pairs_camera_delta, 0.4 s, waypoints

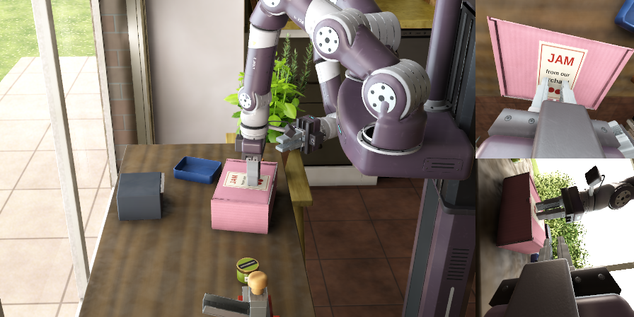R 121 -40 1646, -78 29 -56, 0 -89 -46, 14. L 41 49 1553, 0 88 47, 16 -46 87, 26. Base. Camera 871, 0 -88 -47

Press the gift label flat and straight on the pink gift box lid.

R: position x=+0 y=+0 z=+0 rotation rx=+0.0 ry=+0.0 rz=+0.0 | L: position x=+23 y=-6 z=-7 rotation rx=-0.1 ry=+0.1 rz=-0.2
